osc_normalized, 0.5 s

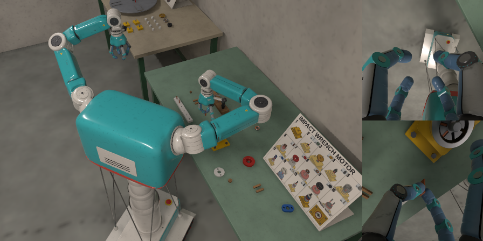R 379 -200 146, 1 1 -100, -76 65 0, 0, tips 0 -5 123, 79 0 121, 0 6 123, -80 0 120. L 402 299 331, 0 -1 -100, 82 -57 1, 43, tips 0 28 123, 28 0 123, 0 -28 123, -29 0 123. Base. Camera -716 -614 1329, 61 31 -73, 44 -90 -2

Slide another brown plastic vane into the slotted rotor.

[-0.236, -0.463, 0.082, 0.000, 0.000, 0.000, 1.00, 0.000, 0.000, 0.000, 0.000, 0.000, 0.000, 0.000, 0.000, 0.000, 0.010, 0.000, 0.007, 0.000, 0.000, 0.000, 0.000, 0.000, 0.000, 0.31, 0.000, 0.000, 0.000, 0.000, 0.000, 0.000, 0.000, 0.000, 0.000, 0.000, 0.000, 0.000, 0.000, 0.000, 0.000]
